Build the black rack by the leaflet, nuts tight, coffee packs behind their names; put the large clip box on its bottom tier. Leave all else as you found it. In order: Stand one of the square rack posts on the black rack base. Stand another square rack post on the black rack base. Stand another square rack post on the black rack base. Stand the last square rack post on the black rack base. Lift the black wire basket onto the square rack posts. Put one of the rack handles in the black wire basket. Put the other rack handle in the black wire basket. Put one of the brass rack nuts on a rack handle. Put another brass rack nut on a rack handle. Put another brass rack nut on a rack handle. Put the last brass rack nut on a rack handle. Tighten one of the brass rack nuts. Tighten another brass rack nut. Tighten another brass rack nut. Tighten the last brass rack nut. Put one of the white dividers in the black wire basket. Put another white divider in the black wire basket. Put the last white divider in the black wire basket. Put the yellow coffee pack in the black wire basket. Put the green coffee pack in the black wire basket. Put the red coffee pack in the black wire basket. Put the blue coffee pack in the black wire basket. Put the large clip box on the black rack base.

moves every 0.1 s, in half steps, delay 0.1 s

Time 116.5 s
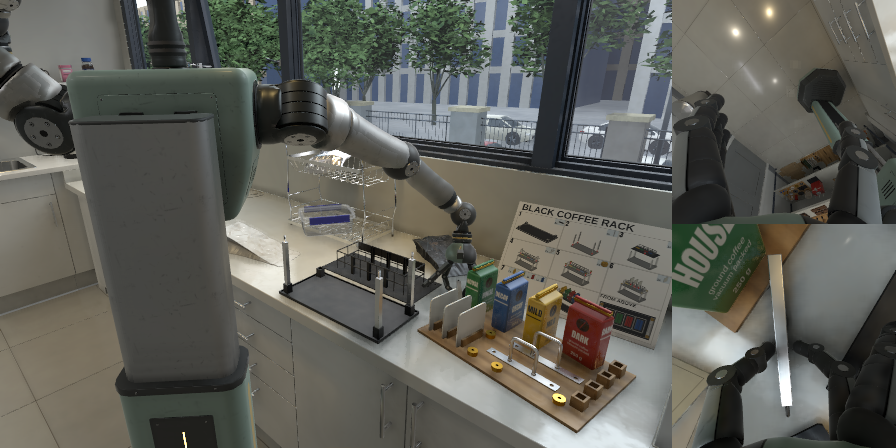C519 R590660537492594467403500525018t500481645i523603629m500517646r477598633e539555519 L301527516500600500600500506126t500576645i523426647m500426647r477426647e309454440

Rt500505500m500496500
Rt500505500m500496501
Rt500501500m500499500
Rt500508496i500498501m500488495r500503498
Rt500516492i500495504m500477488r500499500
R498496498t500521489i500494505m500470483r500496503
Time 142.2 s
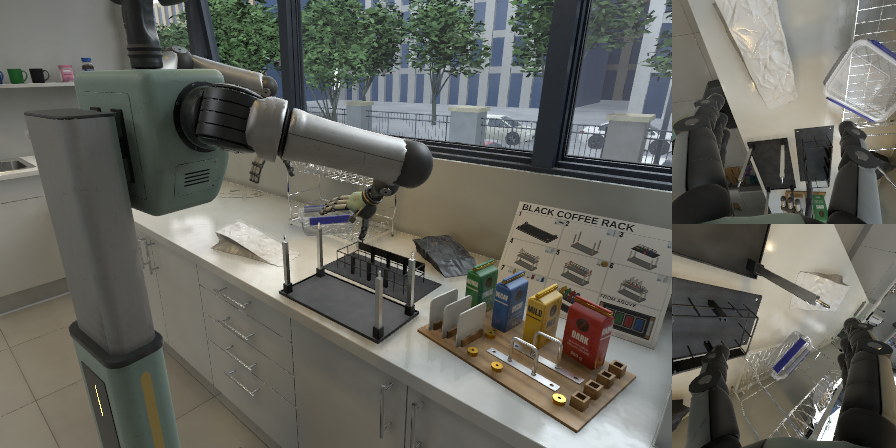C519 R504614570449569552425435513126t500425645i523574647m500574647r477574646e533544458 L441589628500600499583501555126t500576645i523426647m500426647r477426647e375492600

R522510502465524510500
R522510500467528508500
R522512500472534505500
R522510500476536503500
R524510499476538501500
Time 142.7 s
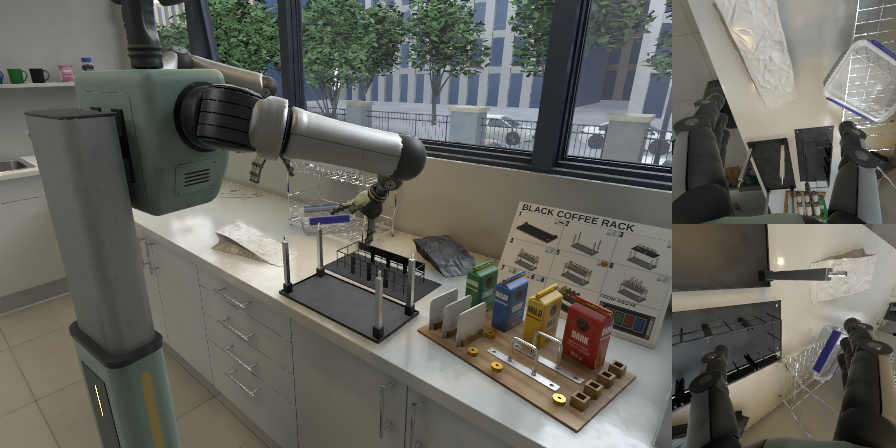C519 R510618571454578543438438548126t500425645i523574647m500574646r477574646e531543467 L441590628500600499583501555126t500576645i523426647m500426647r477426647e375492600

R522510500478538500500
R522510500478538500500e494496521
R522512500478538500500e493494525
R522510502478538500500
R520512500478540500500
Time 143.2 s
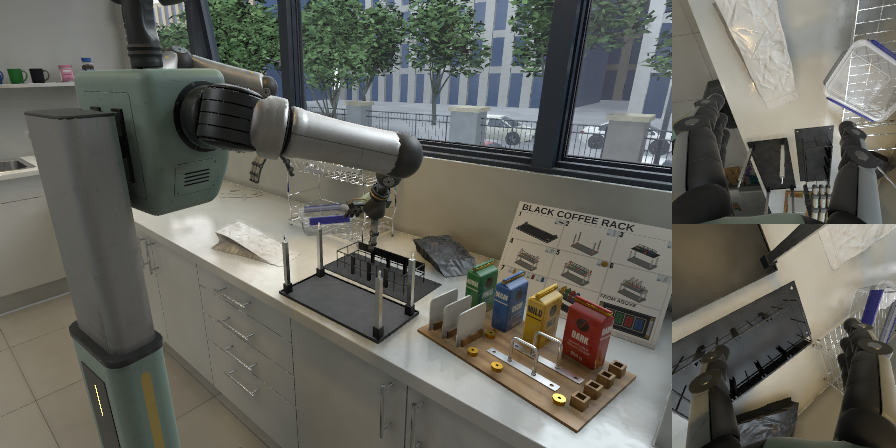C519 R518622571470587538466453581126t500425645i523574647m500574646r477574646e530542471 L441589628500600499583500555126t500576645i523426647m500426647r477426647e375492600

R522510502478540498500
R522510502478538500500
R522510500478538500500
R522512500476538501500
R522510502476538501500
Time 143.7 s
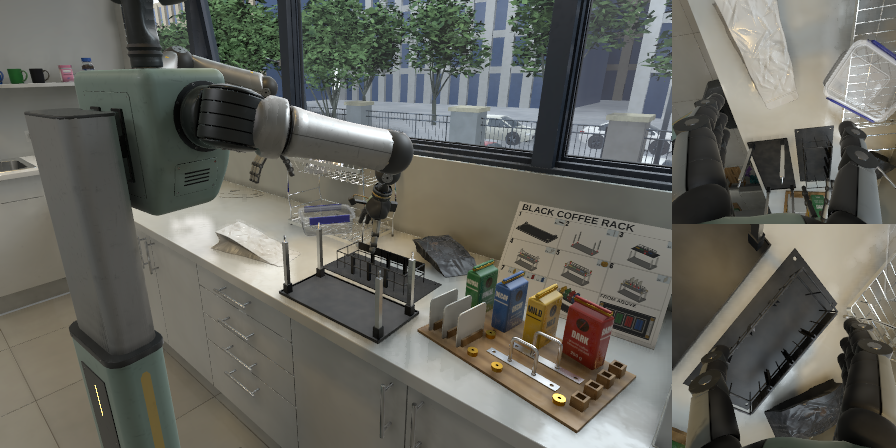C519 R524625571480594529496470595126t500425645i523574647m500574646r477574646e527542479 L441589628500600499583501555126t500576645i523426647m500426647r477426647e375492600

R522510502478540500500
R522512500478538498500
R518514498478538498500
R514514500478540498500e441482581
R510518499481540494500
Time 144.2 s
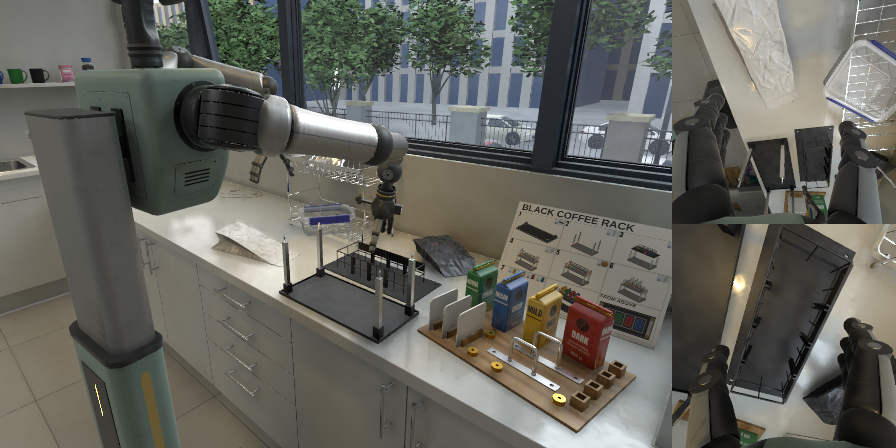C519 R531629572487598513533492594126t500425645i523574647m500574646r477574646e518540495 L441589628500600499583501555126t500576645i523426647m500426647r477426647e375492600

R506516501487540489500
R500524496489540489500
R497524494489536489500
R495520492489526493500
R495510494493518495500
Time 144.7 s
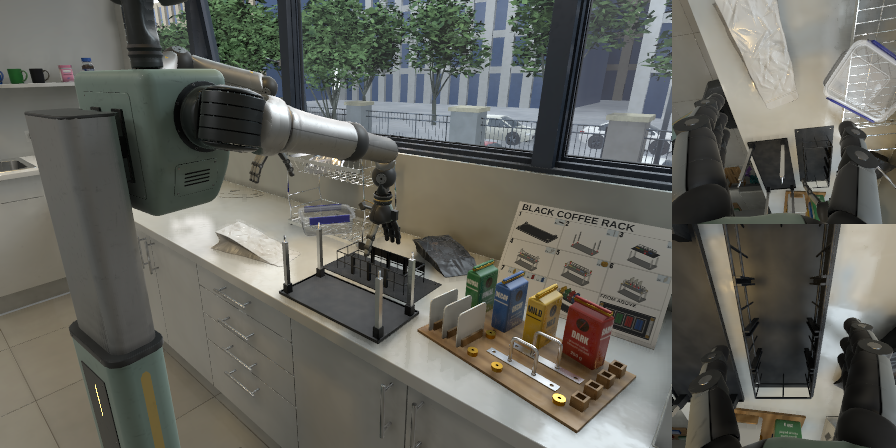C519 R533636573497600502565501576126t500425645i523574647m500574646r477574646e505541508 L441589628500600499583501555126t500576645i523426647m500426647r477426647e375492600

hold
R499496492500502498500
L501498494502500500500
hold
hold
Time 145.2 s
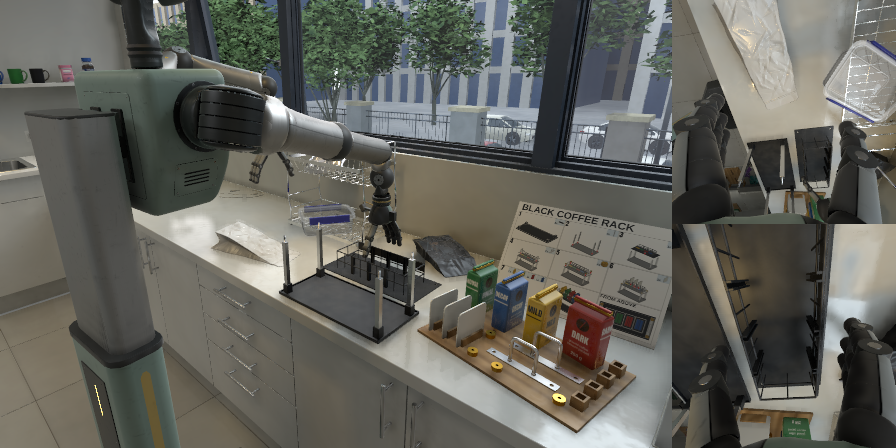C519 R533638573499600499571501570126t500425645i523574647m500574646r477574646e495542515 L441590628500600500583500555126t500576645i523426647m500426647r477426647e375492600

hold
hold
R493512491502500500500
R493530491
R493540491502498500500
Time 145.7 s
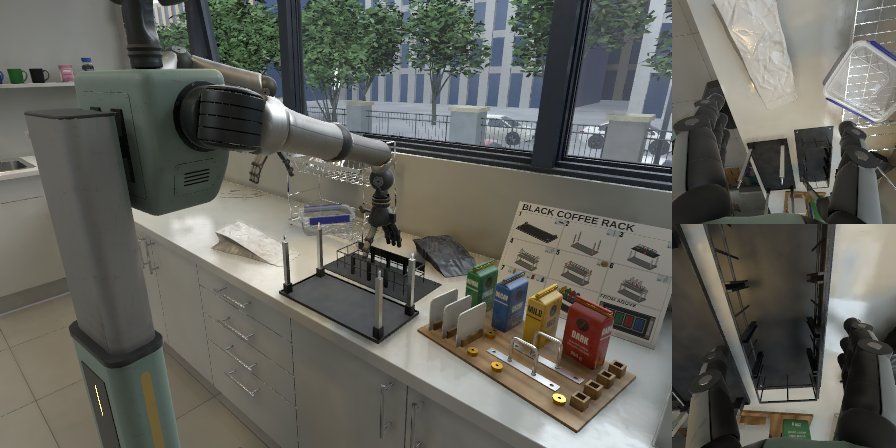C519 R533640573499600500571501570126t500425645i523574647m500574646r477574646e495542515 L441590628500600500583500555126t500576645i523426647m500426647r477426647e375492600

R495540492502498500500
R495534492
R497522492
R495510492
hold
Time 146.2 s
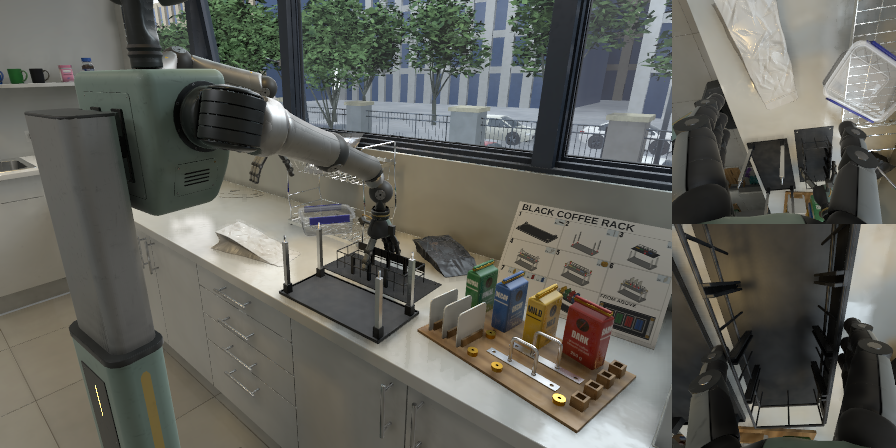C519 R532650573499600500570500571126t500425645i523574647m500574646r477574646e493548514 L441590628500600500583500555126t500576645i523426647m500426647r477426647e375492600

hold
Rt500502500i500498500m500498500r500498500
Rt500506500i500494500m500494500r500494500
Rt500509500i500491500m500491500r500491500
Rt500511500i500490500m500490500r500490500
Rt500500501i500490500m500490500r500490500
Rt500496500i500490499m500494500r500494500
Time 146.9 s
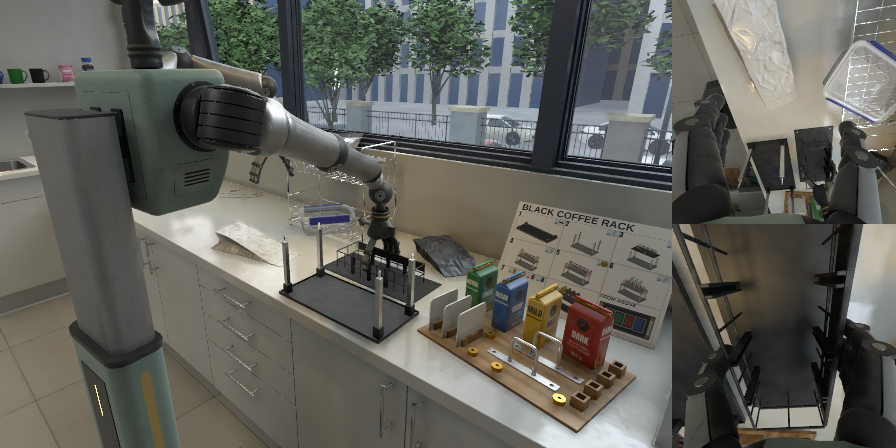C519 R532650573499600500570500571116t500432645i523565647m500565647r477565647e493548514 L441590628500600500583500555126t500576645i523426647m500426647r477426647e375492600

Rt500507503i500499501m500497501r500497501
Rt500521505i500498502m500496502r500496502
R497492490t500531505i500494502m500492502r500492502
R497476490t500527504i500490502m500489502r500489502e527480491
R499458492i500486502m500485502r500485502e552460480
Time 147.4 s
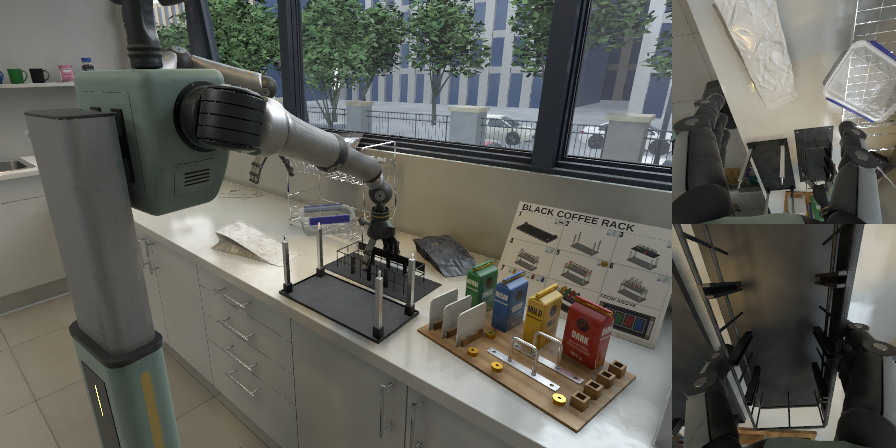C519 R532650573499600500570500571115t500431646i523564647m500564647r477564647e493548514 L441590628500600500583500555126t500576645i523426647m500426647r477426647e375492600

R502444496t500521502i500484502m500483502r500483502e552452480
R497442492
R493458491
hold
hold
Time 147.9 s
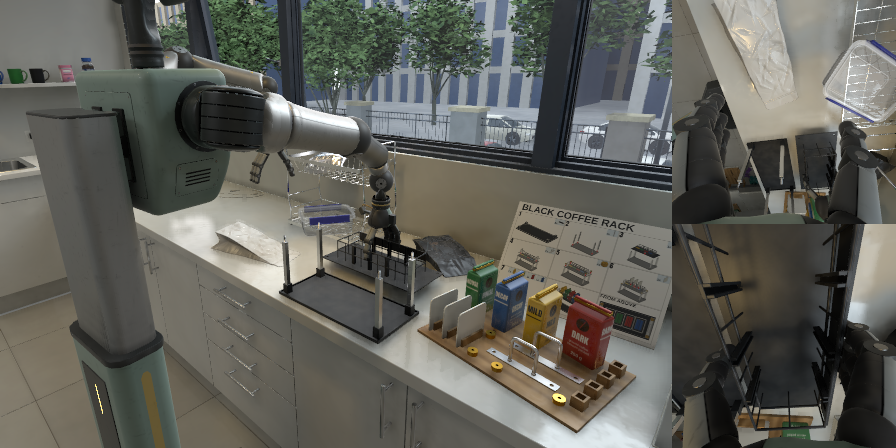C519 R533640573500600501570500571113t500434645i523564647m500564647r477564647e506538508 L441590628500600500583500555126t500576645i523426647m500426647r477426647e375492600

R498494496i500487502m500486502r500486502
hold
hold
hold
L498496496
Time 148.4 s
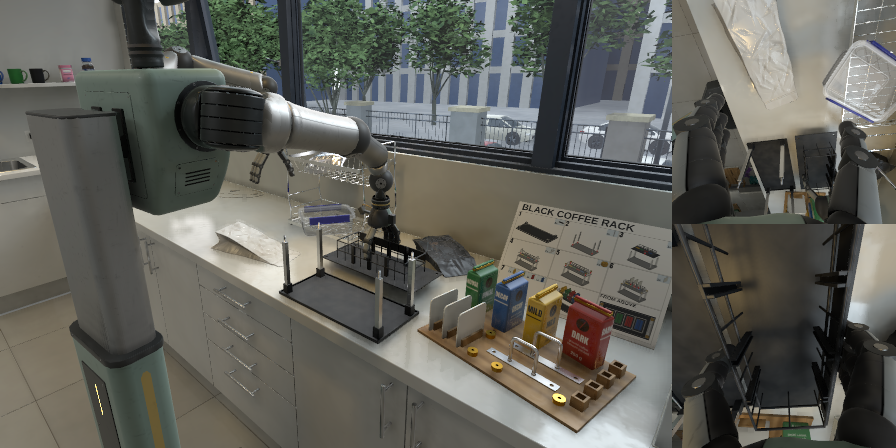C519 R532640573499600501570500571113t500434645i523564647m500564647r477564647e506538508 L441590628500600500583500555126t500576645i523426647m500426647r477426647e375492600

R497490492
R495490489
hold
hold
hold
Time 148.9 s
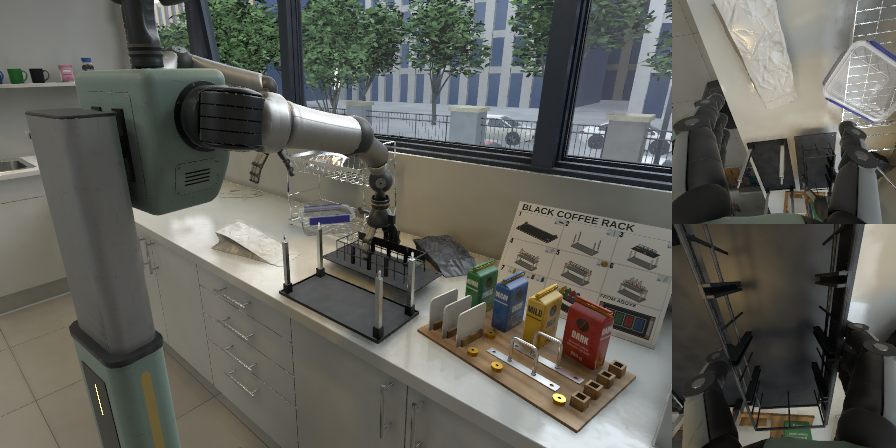C519 R532640572499600501570500571113t500434645i523564647m500564647r477564647e508538507 L441590628500600500583500555126t500576645i523426647m500426647r477426647e375492600

hold
R495470494
R495442492
R497418492
R495408489
R495402491e515438490
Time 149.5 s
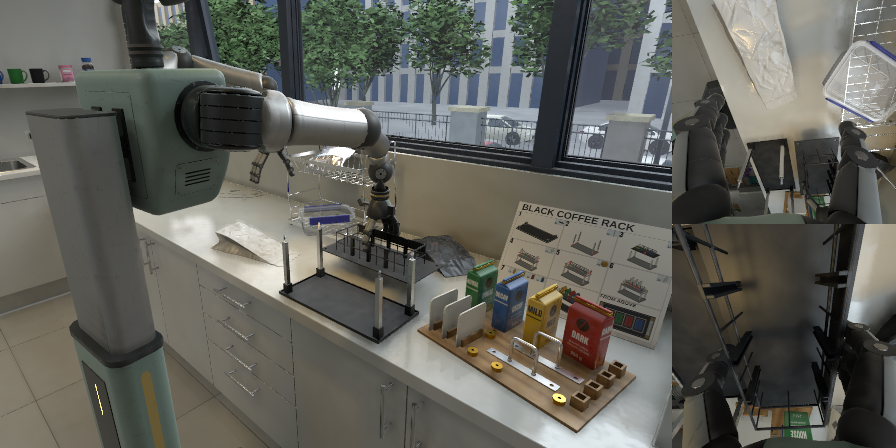C519 R532630572499600501570500571113t500434645i523564647m500564647r477564647e513531504 L441590628500600500583500555126t500576645i523426647m500426647r477426647e375492600

R495402492e510426497
R495402492e502428500 Le510508499
R495406491e500430496
R493412489500490500500e497434494
R490428481500480500500e497436490
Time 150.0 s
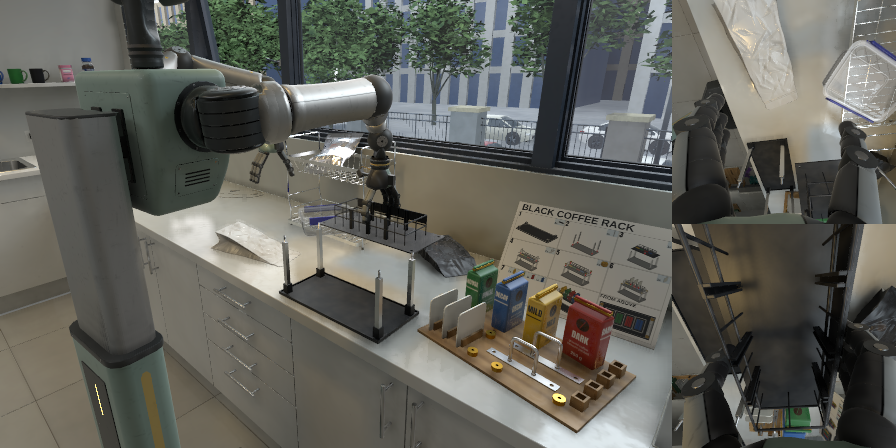C519 R531605570500600501570500571113t500434645i523564647m500564647r477564647e517512499 L441589628500600500583500555126t500576645i523426647m500426647r477426647e375492600

R485442475500468500500e500448486
R483450474500460500500e502460486
R483466470498456502500e504472483
R483476472500456500500e504478485
R483484472500458500500e506484483
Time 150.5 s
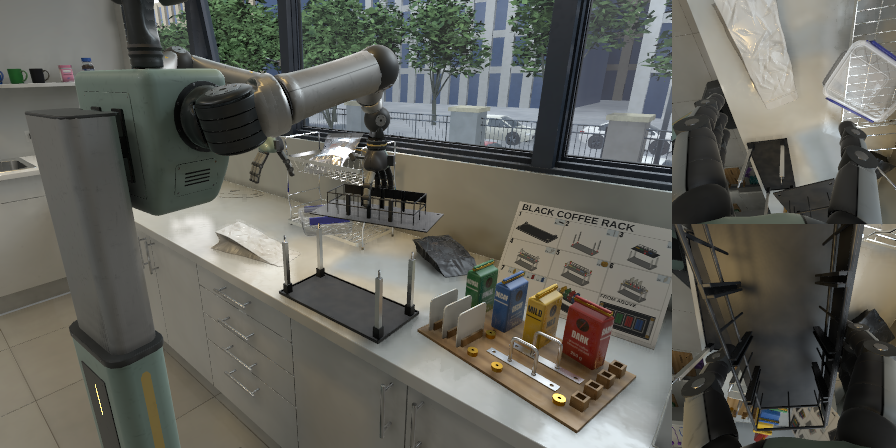C519 R527591565499600501545500589113t500434645i523564647m500564647r477564647e520499492 L441589628500600500583500555126t500576645i523426647m500426647r477426647e375492600

R481488472500456500500e504484485
R481492470500456500500e504486485
R481492472500458500500e503488490
R483492472500456500500e503488490
R483492474500456500500e503490490
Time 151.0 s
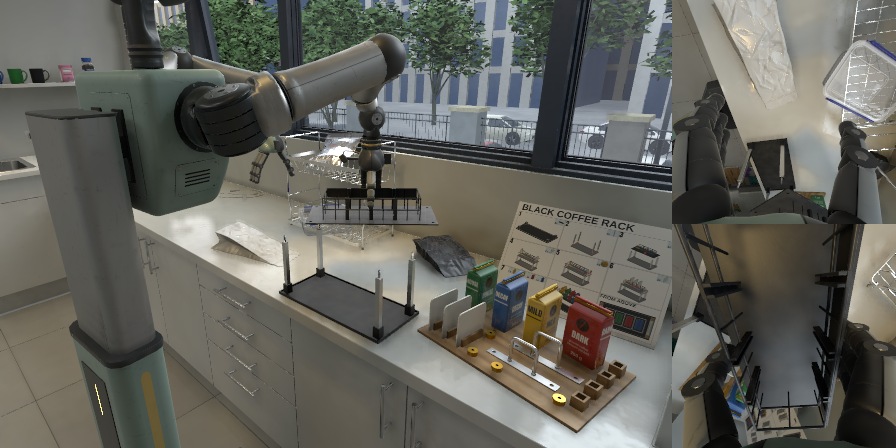C519 R523590558499600500505500600113t500434645i523564647m500564647r477564647e522494486 L441590628500600500583500555126t500576645i523426647m500426647r477426647e375492600

R483494472500458500500e507498487
R481494472500458500500e506496485
R481492472500458500500e504492485
R483492472500458500500e502488486
R481492472500456500500e501488488
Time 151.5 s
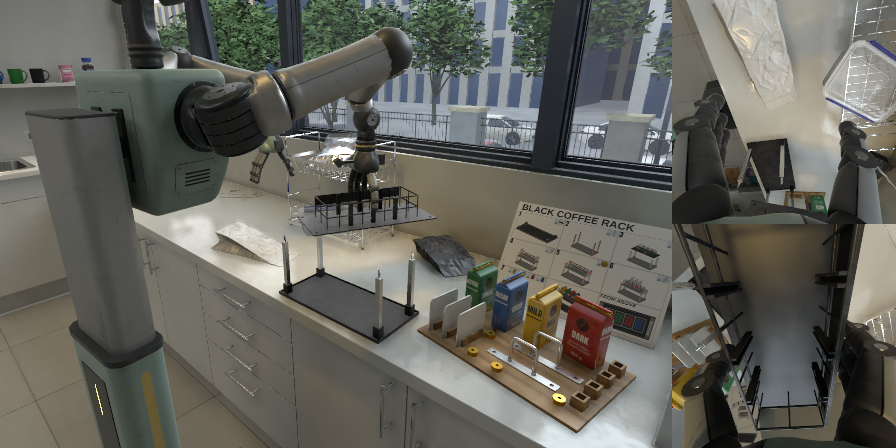C519 R519590551499600500467500595113t500434645i523564647m500564647r477564647e524492480 L441590628500600500583500555126t500576645i523426647m500426647r477426647e375492600

R481492472500456500500e501488488
R483492474500458500500e501490490
R483494474500458500500e501490490
R485494475500458500500e499490492
R485494477500458500500t500521503i500486502m500485502r500485502e499490492
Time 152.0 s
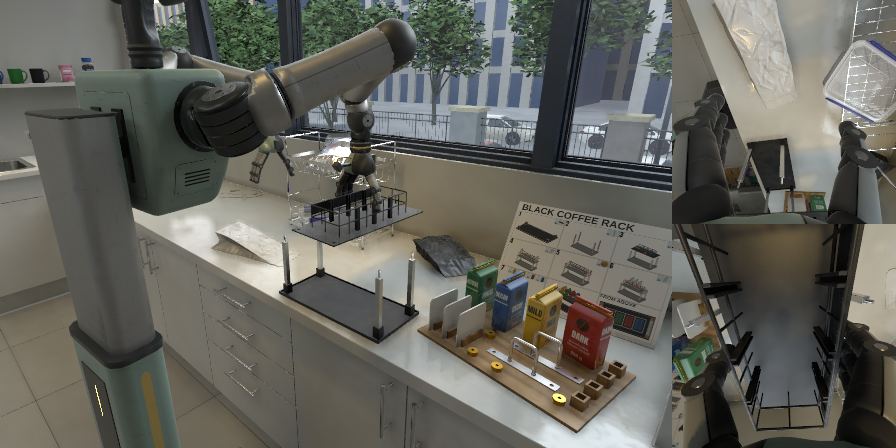C519 R514590544499600500429499570113t500434645i523564647m500564647r477564647e525488475 L441589628500600500583500555126t500576645i523426647m500426647r477426647e375492600

R486494479500456500500e499490492
R486494479500456500500e497490494
R486494479500458500500e497490494
R486494479500458500500
R486494479500458500500e507508491
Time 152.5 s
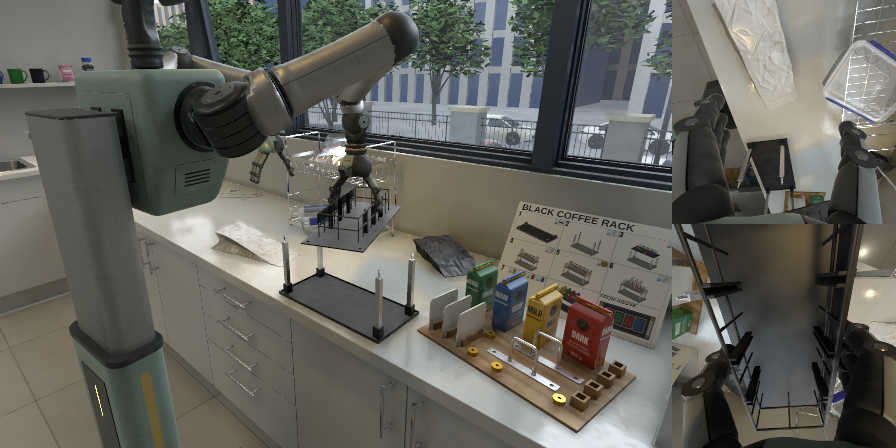C519 R511590538499600500406499535113t500434645i523564647m500564647r477564647e525486472 L441590628500600500583500555126t500576645i523426647m500426647r477426647e375493600

R486494479500458500500e511514489
R487496477500456500500e505504489
R488496479500456500500e501494492
R486494479500458500500e499492492
R486492479502458500500e499494492
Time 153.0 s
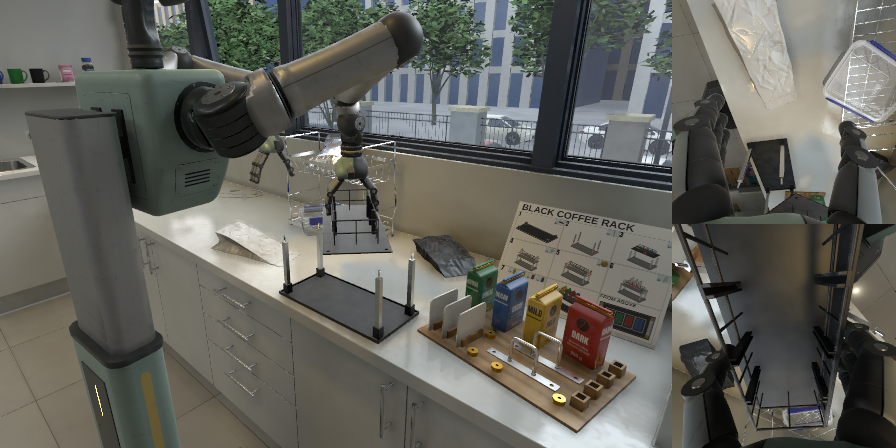C519 R508590533500600500400499493113t500434645i523564647m500564647r477564647e527486469 L441590628500600500583500555126t500576645i523426647m500426647r477426647e375492600

R486494479500456500500e499492492
R486494479500456500500e498492496
R486496479500458500500e501500494
R486496479500460500500e509514491
R488500481500462500500
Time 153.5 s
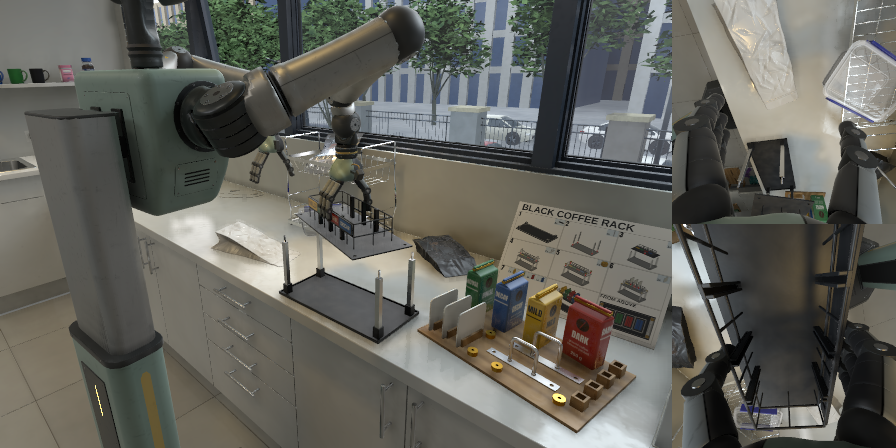C519 R504591528500600500411500454113t500434645i523564647m500564647r477564647e527485466 L441589628500600500583500555126t500576645i523426647m500426647r477426647e375492600

R490508485500466500500
R493518489500472500500
R493524491500478500500
R495512494500488500500
hold
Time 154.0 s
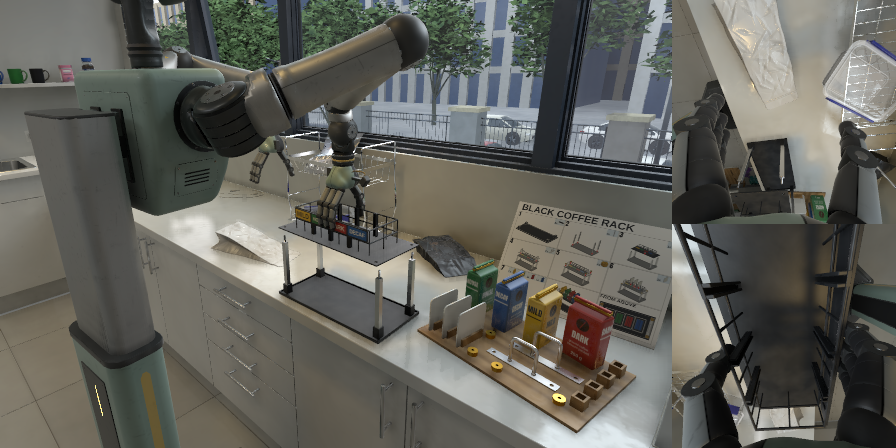C519 R502595525500600500429500429113t500434645i523564647m500564647r477564647e529488465 L441589628500600500583500555126t500576645i523426647m500426647r477426647e375492600

R498494498
R498494498502500500500
hold
hold
R498492498500500500500
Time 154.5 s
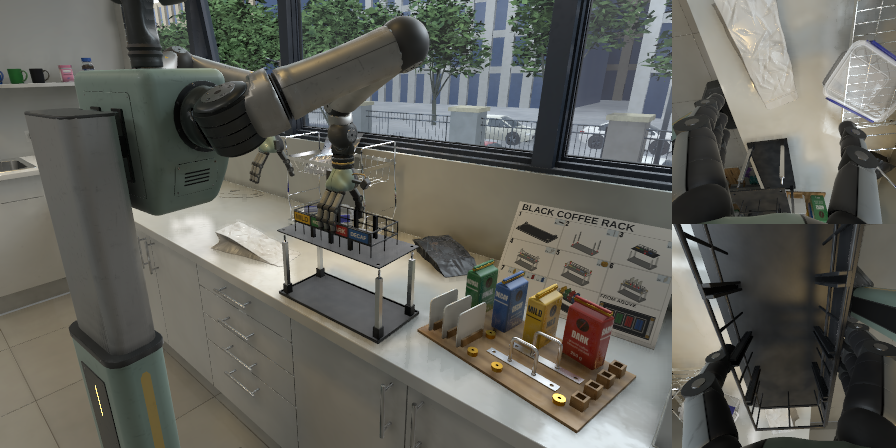C519 R502596525500600500431500428113t500434645i523564647m500564647r477564647e529489465 L441589628500600500583500555126t500576645i523426647m500426647r477426647e375492600

hold
R500498498
R502508500498500500500
R502510500
hold
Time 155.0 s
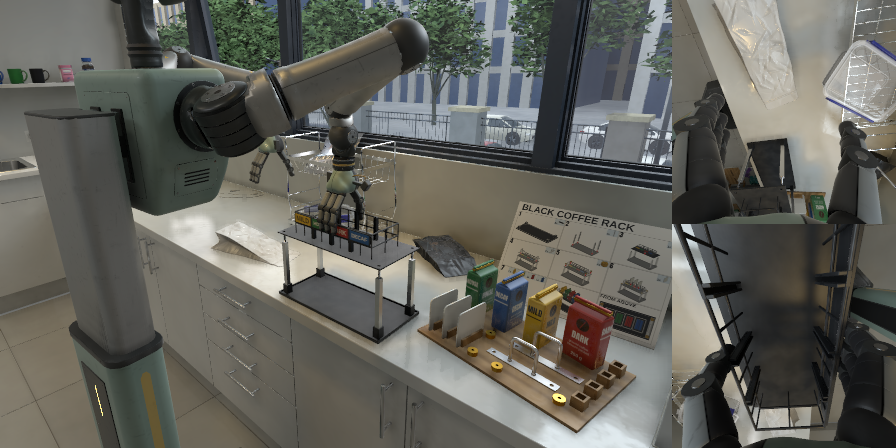C519 R503598525500600499431499428113t500434645i523564647m500564647r477564647e529490466 L441589628500600500583500555126t500576645i523426647m500426647r477426647e375492600

R498496498500498500500
hold
hold
hold
hold
R498494498
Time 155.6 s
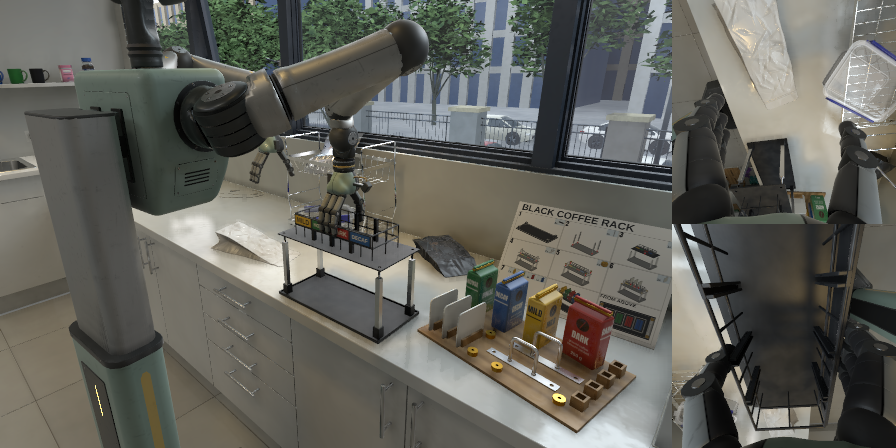C519 R503599525499600499431499427113t500434645i523564647m500564647r477564647e529490466 L441589628500600500583500555126t500576645i523426647m500426647r477426647e375492600

hold
R498498498
R498502498
R498504496
R498504498
hold
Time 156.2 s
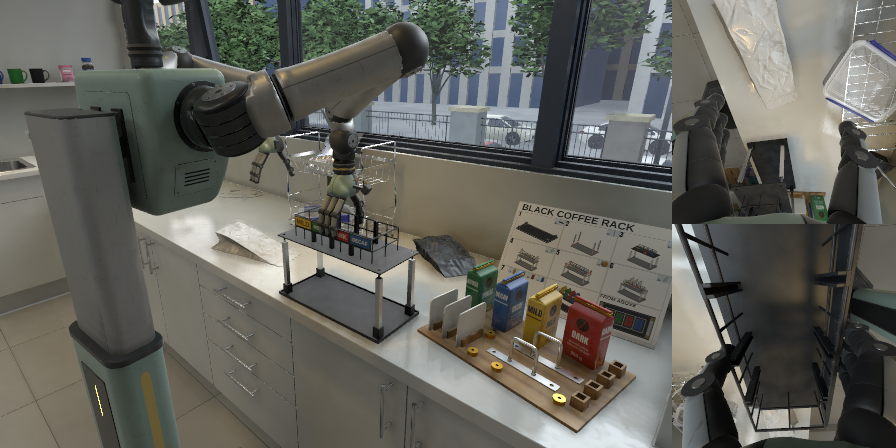C519 R503601525499600499431499427113t500434645i523564647m500564647r477564647e530491467 L441590628500600500583500555126t500576645i523426647m500426647r477426647e375492600

hold
Rt500520503
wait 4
R498496502
hold
hold
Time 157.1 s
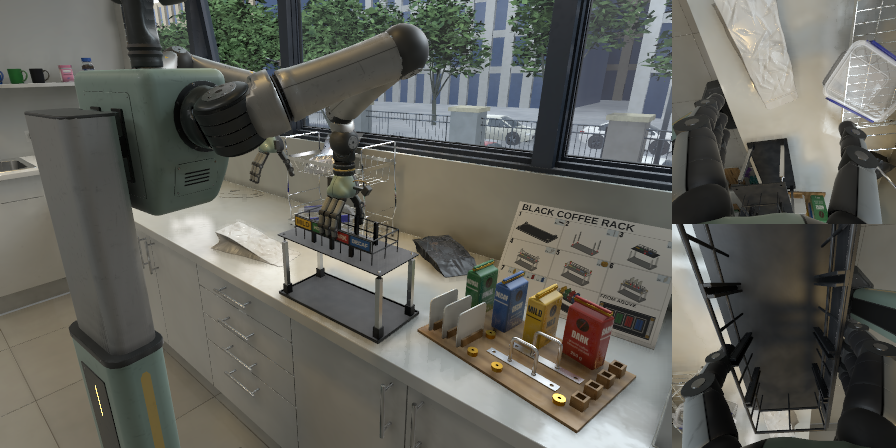C519 R503601525499600499431499427113t500433645i523564647m500564647r477564647e530492467 L441589628500600500583500555126t500576645i523426647m500426647r477426647e375492600

hold
R500490496
R500488498
R500492498
R500498498500502500500
R498500498
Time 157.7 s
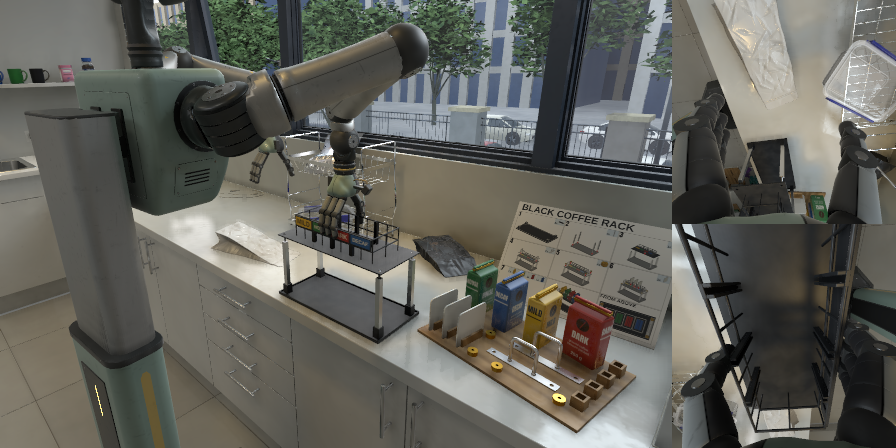C519 R503601526499600499431499427113t500433645i523564647m500564647r477564647e530492467 L441589628500600500583500555126t500576645i523426647m500426647r477426647e375492600

R498500498
R498498498
hold
hold
R498500496
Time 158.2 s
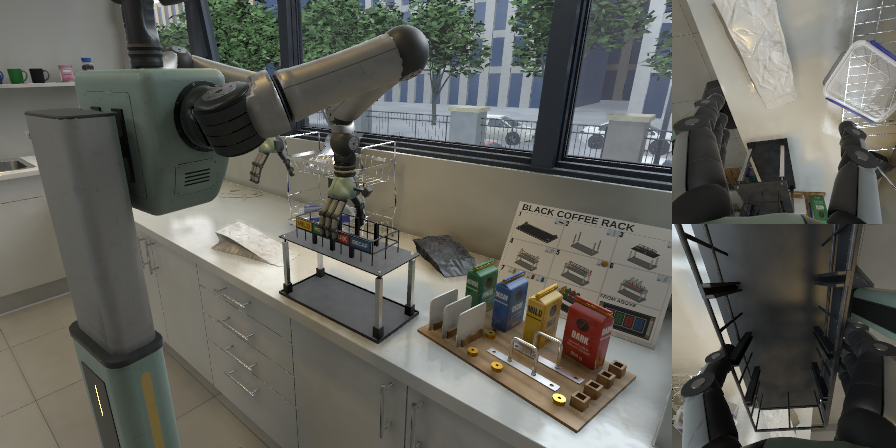C519 R503602526499600499431499428113t500433645i523564647m500564647r477564647e530492468 L441590628500600500583500555126t500576645i523426647m500426647r477426647e375492600

R498506496
R498510498
R498512500t500515503i500489502m500489502r500489502
R496506498t500505501i500496501m500496501r500496501
Rt500499500i500501500m500501500r500501500
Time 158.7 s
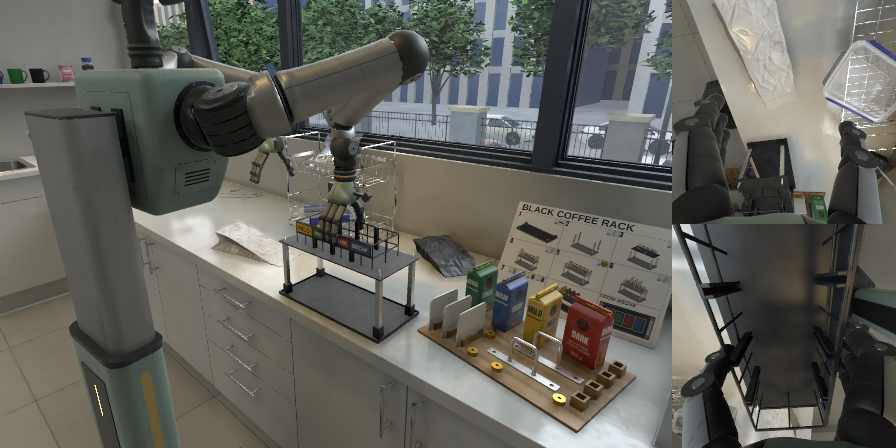C519 R503605526499600499431499428113t500433645i523564647m500564647r477564647e530494469 L441589628500600500583500555126t500576645i523426647m500426647r477426647e375492600

hold
Ri500501500m500501500r500501500
Rt500500501i500501500m500501500r500501500
Rt500498501i500503500m500503500r500503500
Rt500495501i500506500m500507500r500507500
Rt500494500i500507500
Rt500494499m500505500r500505500
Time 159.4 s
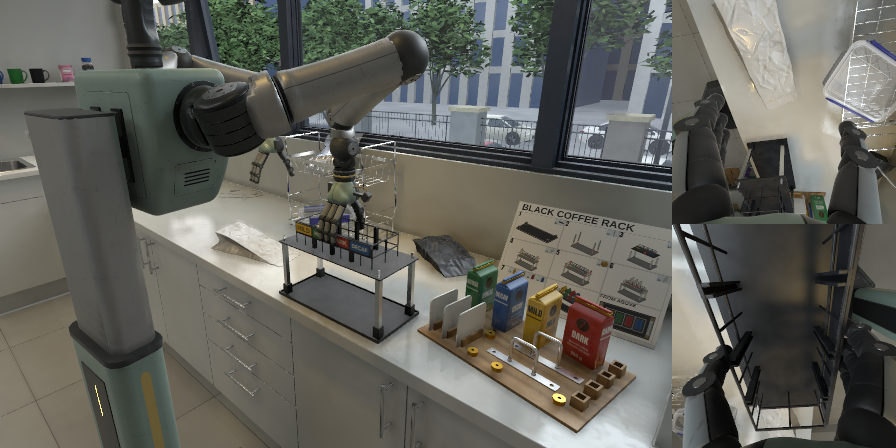C519 R503605526499600499431499428121t500429645i523567647m500567646r477568646e530494469 L441590628500600500583500555126t500576645i523426647m500426647r477426647e375492600

hold
Ri500501500
R500496498t500501500
R500480498t500502501
R500460498e493476493
R498446498e492466487
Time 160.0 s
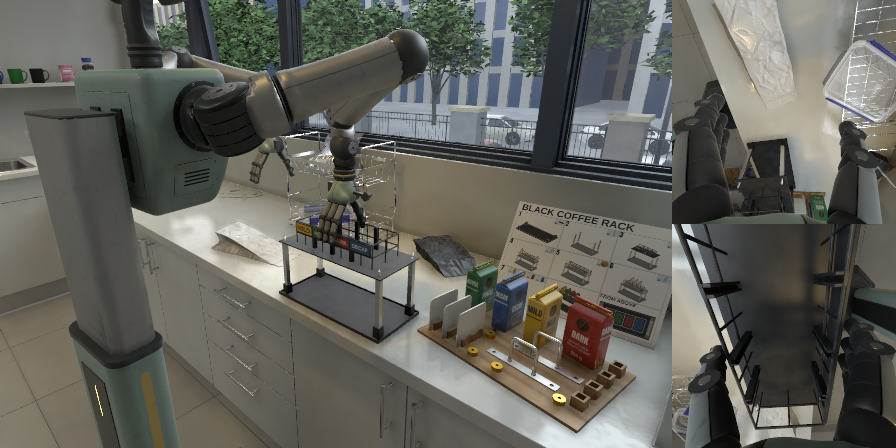C519 R503605525499600499431499428126t500423644i523574646m500574646r477574646e530494468 L441590628500600500583500555126t500576645i523426647m500426647r477426647e375492600

R498440498e492468485
R498448498e494474487
R500458498500500500500e495478489
R500476500
hold
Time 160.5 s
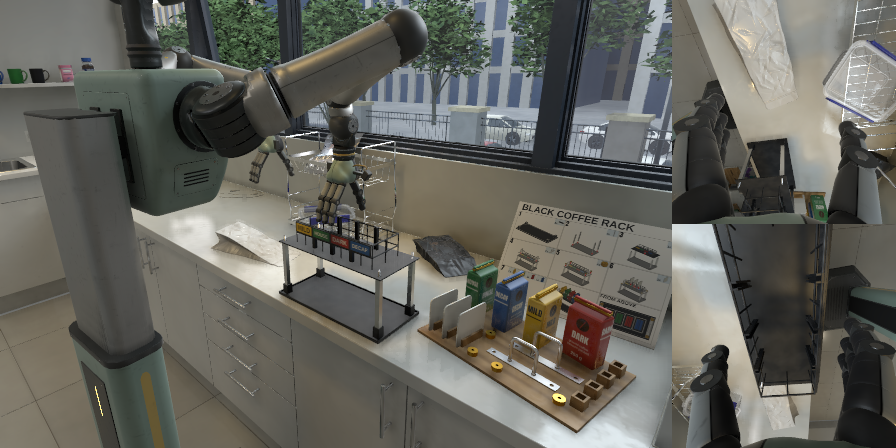C519 R503591525499600499431499428126t500424645i523574646m500574646r477574646e528486463 L441589628500600500583500555126t500576645i523426647m500426647r477426647e375493600

R498498498
hold
B500499498
B500493489
B500482475
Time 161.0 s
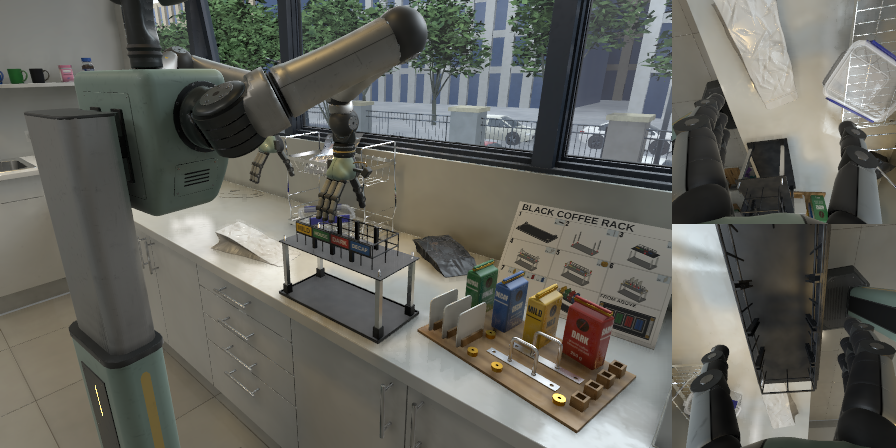C519 R503589526499600499431499428126t500424645i523574646m500574646r477574646e528485463 L441590628500600500583500555126t500576645i523426647m500426647r477426647e375493600

B500475465
R513502489502500502500 B500477467
B500487482
R490496503
hold
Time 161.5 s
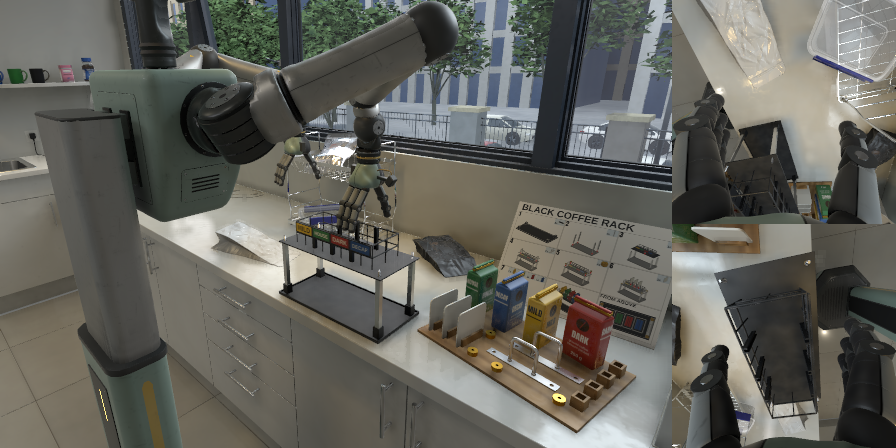C519 R517590507498600500424499435126t500424645i523574646m500574646r477574646e534485443 L465589615499600501588500547126t500576645i523426647m500426647r477426647e396492595

hold
hold
hold
hold
hold
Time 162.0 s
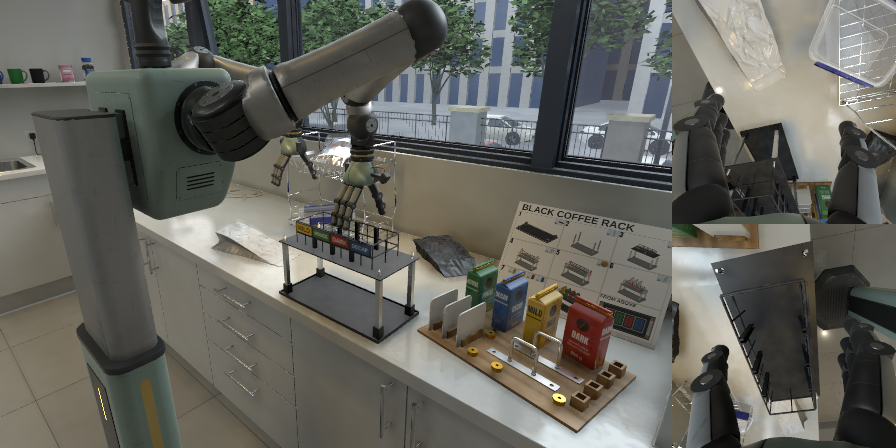C519 R514589509499600499424499435126t500424645i523574646m500574646r477574646e534485444 L463590617500600500588500547126t500576645i523426647m500426647r477426647e395493595

hold
hold
R513500489t500501500i500498500m500498500r500498500
R535504472500502500500t500505500i500495500m500495500r500495500
R554508458t500508500i500492500m500491500r500491500
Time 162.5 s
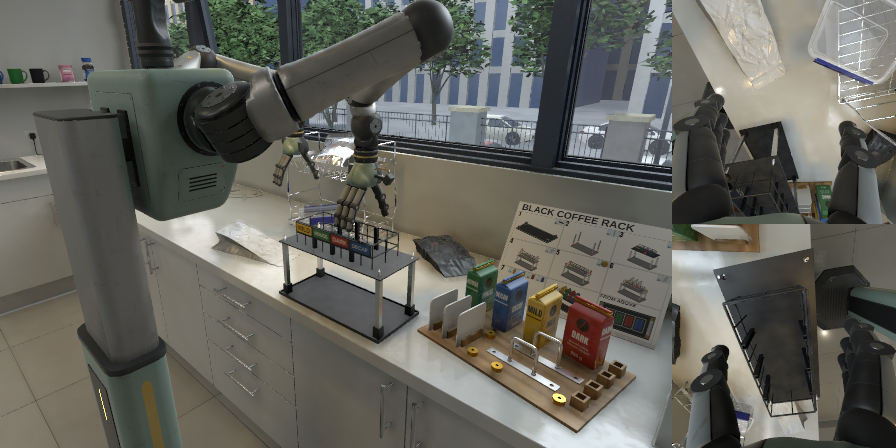C519 R516589507499600500424499435126t500424645i523574646m500573646r477574646e535485442 L464590616500600500588500547126t500576645i523426647m500426647r477426647e395493595

R561508453500502500500t500510500i500490500m500490500r500490500
R561508453t500510500i500490500m500489500r500489500e513532450
R557508455500502498500t500509500i500489500m500489500r500489500
R559508455t500508500i500489500m500489500r500489500
R558506457500502498500t500506499i500488500m500489500r500489500
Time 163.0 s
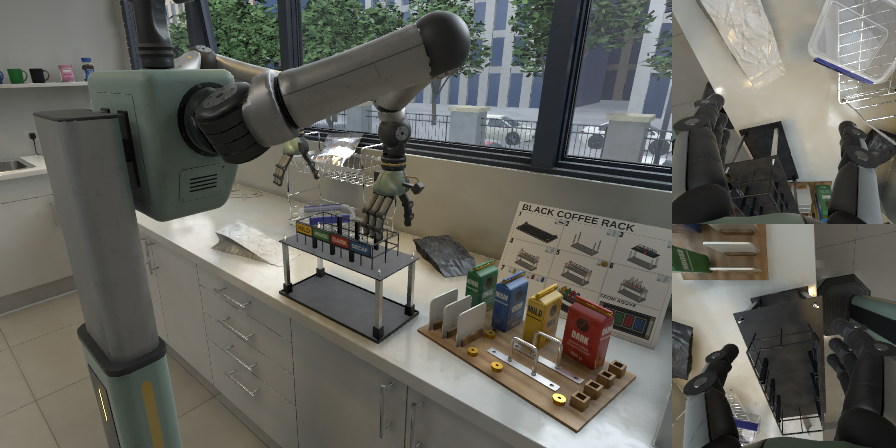C519 R533592496499600500423499436104t500437645i523560647m500559647r477559647e538492427 L464589616500600500588500547126t500576645i523426647m500426647r477426647e395493595

R559508453t500506499i500488500m500489500r500489500 L498498498
R559508455t500507499i500488500m500488500r500488500
R559508455498502500500t500508500i500488500m500488500r500488500
R559508455t500509500i500488500m500488500r500488500e500508478
R557508455500502498500t500510500i500488500m500488500r500488500e498506480
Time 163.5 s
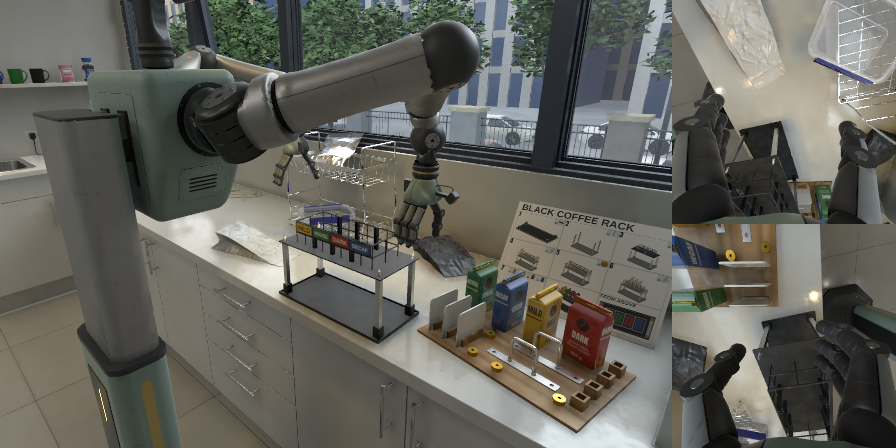C519 R550594484499600500422499437078t500446645i523542647m500542647r477542647e538496416 L464589616500600500588500547126t500576645i523426647m500426647r477426647e395493595

R558506457t500511500i500488500m500488500r500488500e500516478
R557506455500502498500t500511500i500488500m500488500r500488500e502526482
R557508455500504498500t500510500i500488500m500488500r500488500
R557508455t500511500i500489500m500490500r500489500
R557506455t500511500i500495500m500495500r500495500
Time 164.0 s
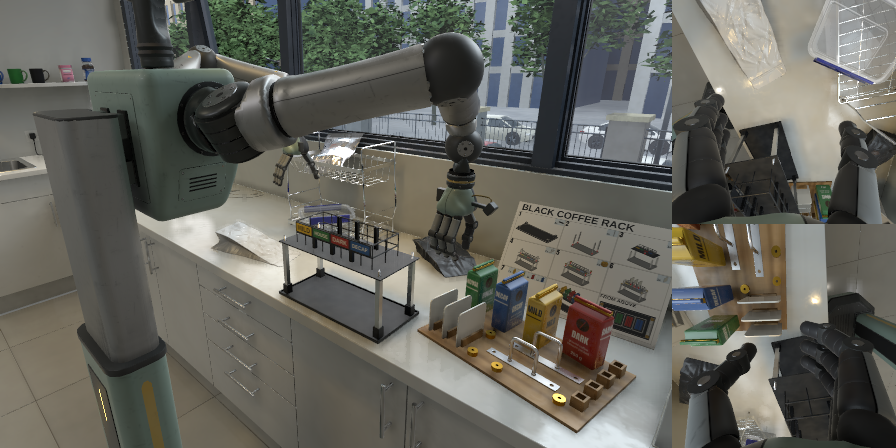C519 R567597472499600500421499439048t500459645i523525647m500525647r477525647e537501409 L464589616500600500588500547126t500576645i523426647m500426647r477426647e395493595

R557508455498502498500t500512500i500496500m500496500r500496500
R558508457t500512500
R558506457500502498500t500512500e505514506
R557506455t500505499i500496499m500496499r500497499e507518511
R554510458500502500500t500501500i500499500m500499500r500499500e508514519
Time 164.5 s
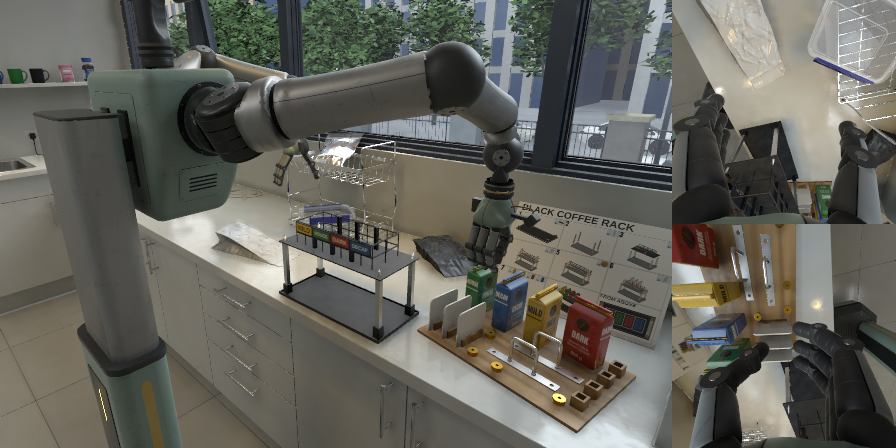C519 R584600460500600500420499440026t500475645i523518647m500518647r477518647e537504407 L464589616500600500588500547126t500576645i523426647m500426647r477426647e395492595

R550516462t500502500r500501500
R543524469500502498500t500505499i500499500m500499500r500499500
R533532474t500512496i500495498m500495498r500495498e508526519
R524540479t500502500i500501500m500501500r500501500e508532517
R516548484e508538521
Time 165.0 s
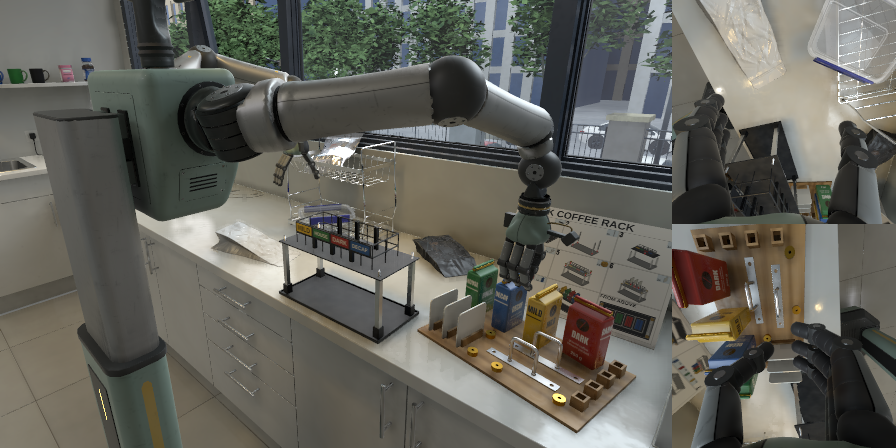C519 R597606451499600500419499442017t500481644i523516646m500516646r477516646e539509411 L464589616500600500588500547126t500576645i523426647m500426647r477426647e395493595

R509558491500500498500r500503501e508544519
R504566496e506548521
R500570498
R496568500
R496560500
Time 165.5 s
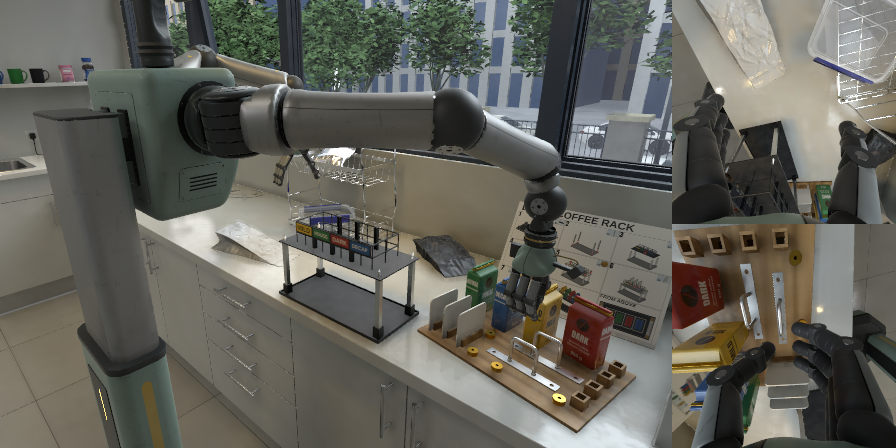C519 R600623448500600499419499442019t500481645i523518647m500518646r477518646e541520415 L464589616500600500588500547126t500576645i523426647m500426647r477426647e395492595

R496544500
R496524498
hold
hold
hold
